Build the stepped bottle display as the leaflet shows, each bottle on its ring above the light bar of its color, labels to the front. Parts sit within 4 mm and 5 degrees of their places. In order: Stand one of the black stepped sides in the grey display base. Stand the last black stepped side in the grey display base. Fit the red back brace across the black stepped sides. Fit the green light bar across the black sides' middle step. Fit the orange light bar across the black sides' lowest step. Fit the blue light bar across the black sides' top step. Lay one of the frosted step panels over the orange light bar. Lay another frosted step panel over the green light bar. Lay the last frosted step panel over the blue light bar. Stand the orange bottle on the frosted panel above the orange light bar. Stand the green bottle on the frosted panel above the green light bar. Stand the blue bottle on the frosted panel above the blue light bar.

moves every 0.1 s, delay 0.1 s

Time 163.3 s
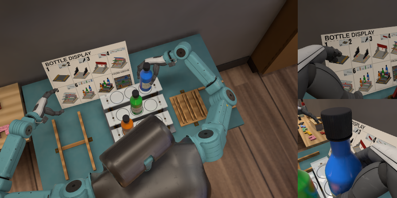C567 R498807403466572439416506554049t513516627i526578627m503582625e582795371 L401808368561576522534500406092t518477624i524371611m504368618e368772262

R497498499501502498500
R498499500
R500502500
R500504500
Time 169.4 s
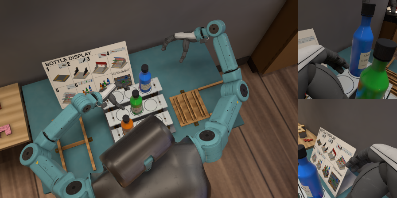C567 R528786424458574448423500564084t515497625i521596625m504597625e591780374 L473811380570571488483500401084t515503624i521404626m504404625e388793308

L514513498
L518517497
L520519496
L519518497500499500500
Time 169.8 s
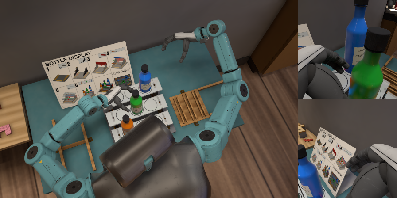C567 R528786424458574448423500564084t515497625i521596625m504597625e591780374 L480817379570571488483500401084t515503624i521404626m504404625e391796309

L516515497e509507502
L512510498
L506505499
hold
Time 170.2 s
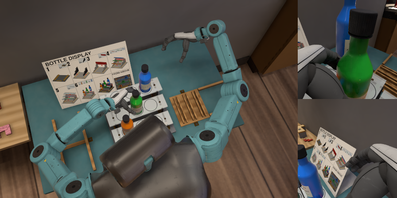C567 R528785424458574448423500564084t515497625i521596625m504597625e591780374 L486822378570571489484500401084t515503624i521404626m504404625e395800310

hold
hold
Lt502485500i500509501m500513500
Lt503474501i501515501m500512501
Lt502476501i502515501m499512500
